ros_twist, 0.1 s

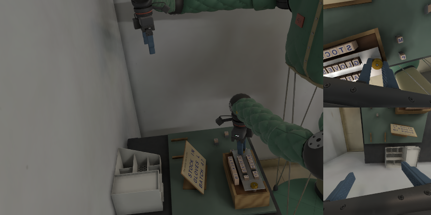R 746 -130 528, 0 0 -100, 0 100 0, 110. L 471 106 107, 0 0 -100, -66 -75 0, 24. Camera 904 1076 961, -12 -85 -51, -97 21 -13

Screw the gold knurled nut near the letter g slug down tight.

right_twist: {linear: {x: -0.004, y: 0.000, z: 0.002}, angular: {x: 0.00, y: 0.00, z: 0.00}}
right_gripper: {position: 0.110}
left_twist: {linear: {x: 0.000, y: 0.000, z: 0.000}, angular: {x: 0.00, y: 0.00, z: 0.00}}
left_gripper: {position: 0.039}
